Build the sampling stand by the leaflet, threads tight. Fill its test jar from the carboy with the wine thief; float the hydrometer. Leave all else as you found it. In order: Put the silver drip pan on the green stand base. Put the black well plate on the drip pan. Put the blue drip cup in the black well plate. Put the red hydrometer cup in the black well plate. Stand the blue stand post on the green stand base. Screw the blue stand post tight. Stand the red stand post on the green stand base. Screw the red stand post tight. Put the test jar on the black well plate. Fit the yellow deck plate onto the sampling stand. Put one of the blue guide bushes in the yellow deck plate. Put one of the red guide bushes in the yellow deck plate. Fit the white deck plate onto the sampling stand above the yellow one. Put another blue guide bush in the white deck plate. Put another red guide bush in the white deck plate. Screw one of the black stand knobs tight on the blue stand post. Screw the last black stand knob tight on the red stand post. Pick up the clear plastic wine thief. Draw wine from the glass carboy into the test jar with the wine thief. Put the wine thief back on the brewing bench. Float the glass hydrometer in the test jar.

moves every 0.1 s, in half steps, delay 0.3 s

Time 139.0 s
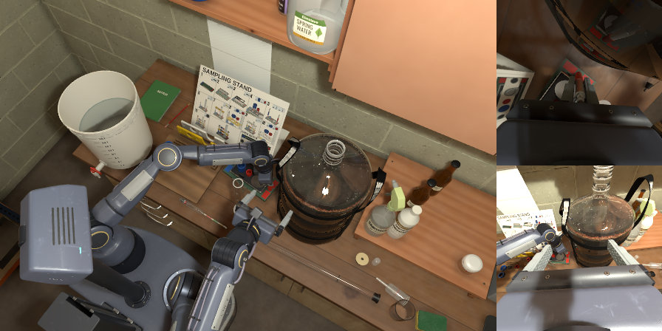C563 R509750349548547574584500445109e452731233 L513841408520598496485499401017e424774401

L498498503500542500500
hold
hold
hold
L497498501500500500500
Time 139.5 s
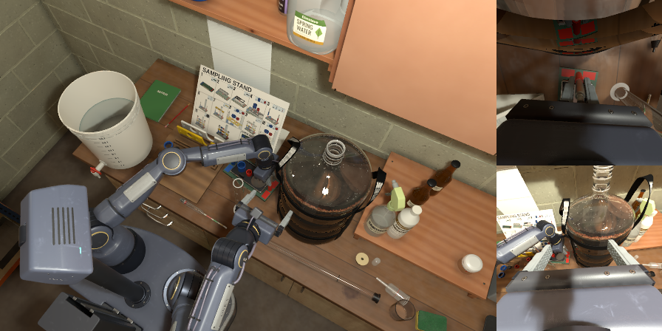C563 R509750349548547574584500445109e452732233 L513841407516598486438499421017e427779399

hold
hold
hold
L498498499
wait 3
L498498499500500500510
L498498499500500500507
hold
hold
R494500501497500501493 L496494500
R483518515490496508500 L484460511503502499500
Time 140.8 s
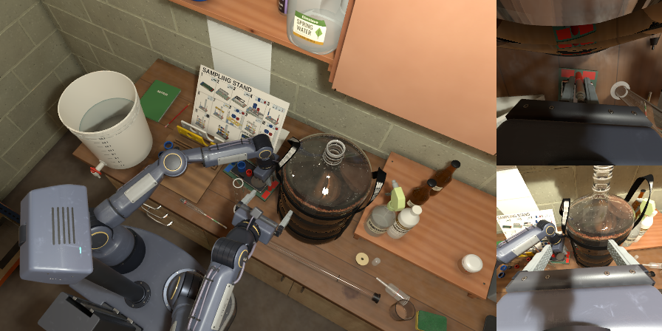C563 R509750349548547574584500445109e452732233 L513841407516598486437499422021e428779398

R470542536479492518481 L467422526
R458560552468488525500 L447412542503498502500
R452572562462486530481 L432424552502496504500
R449576565456486529500 L424436553502496504500
R449576565452484524490 L419444557504496505500
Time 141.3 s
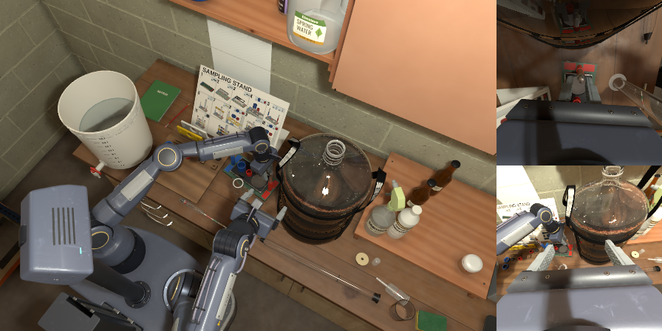C563 R505756354540559570586502449092e455728237 L509830411516598488437500422024e424773401

R450572563451486521500 L415462560503496507500e435472535
R452568562452486519490 L413480563503496507500e434484537
R450564563452488517500 L409496565504496505500e430488536
R450564563448488515494 L404500569504494505500
R460552553455492512500 L405504568503494507500
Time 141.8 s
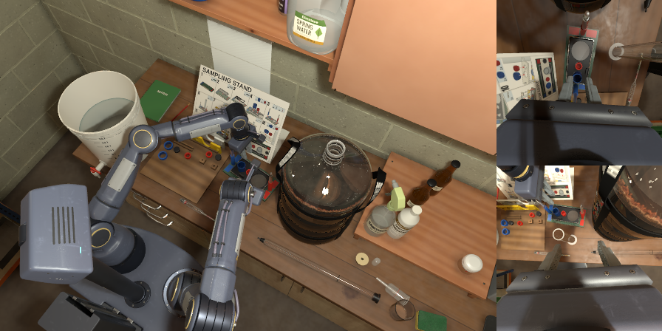C563 R493777372514591540591504459063e471713268 L488816428512599491440500420024e407760411

R471538538466494509500 L406504566503496507500
R483526520481496504500 L409508565504496505500
R492520505 L410512564504496505500
R498512499500500500500 L414524561503496507500e451516518
R501506498 L421540557503496507500e458522518
